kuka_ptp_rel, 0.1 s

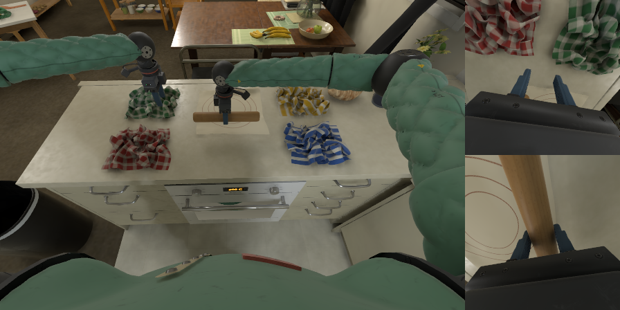R joints 81 24 -99 97 -100 79 -17, 749 31 984, 0 0 -100, -100 -2 0, 45. L joints 89 53 -101 102 87 -79 -39, 779 301 1061, 0 0 -100, 100 2 0, 46. Torso joints 831. Base. Head 0 55. Camera 132 2 1582, 57 0 -82, 0 -100 0

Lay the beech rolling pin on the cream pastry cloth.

R: PTP_REL {A1 0.12, A2 -0.37, A3 0.04, A4 -2.49, A5 0.61, A6 -0.25, A7 -2.17}
R: GRIP(34.8)
